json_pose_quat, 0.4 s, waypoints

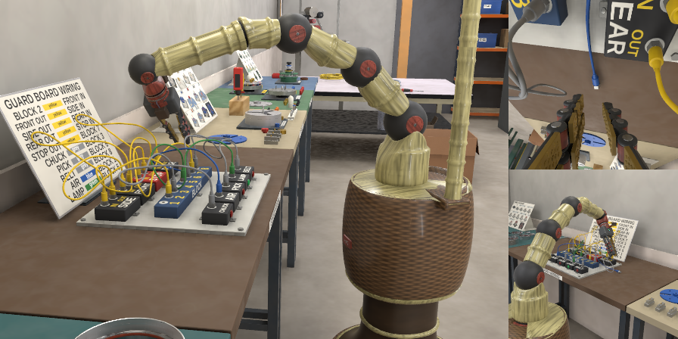R 697 -151 973, -37 -52 -77, 92 -33 -23, 24. Base. Camera 851 1497 1322, -22 -94 -27, -97 23 1
{"arm": {"position": [0.697, -0.151, 0.973], "rotation": [0.097, 0.747, 0.572, -0.324], "gripper": 0.024}, "base": [0.000, 0.000, 0.000]}

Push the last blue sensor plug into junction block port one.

{"arm": {"position": [0.699, -0.149, 0.944], "rotation": [0.085, 0.732, 0.584, -0.340]}}
